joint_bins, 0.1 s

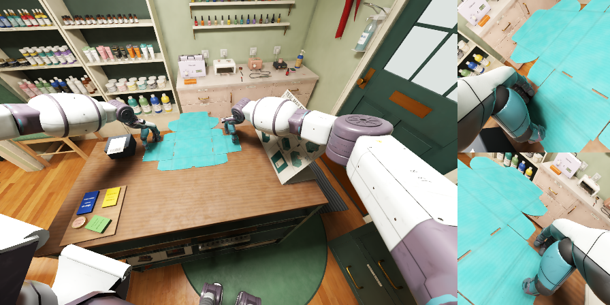R joints 85 7 -99 62 68 -49 32, 784 174 26, -12 -7 -99, 82 55 -14, 75, tips 21 15 153, 29 120 153, 6 102 155. L joints 95 75 -113 86 84 -43 18, 606 608 34, -27 -2 -96, -96 -6 27, 72, tips 21 -15 154, 29 -113 154, 6 -102 155. Torso joints 562. Base. Head 14 49. Camera 107 16 661, 64 17 -75, 25 -97 0

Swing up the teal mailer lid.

128 133 127 139 123 127 135 135 128 128 128 128 125 128 128 128 128 128 133 128 137 122 127 134 121 128 128 128 128 130 128 128 128 128 128 128 128 128 128 128
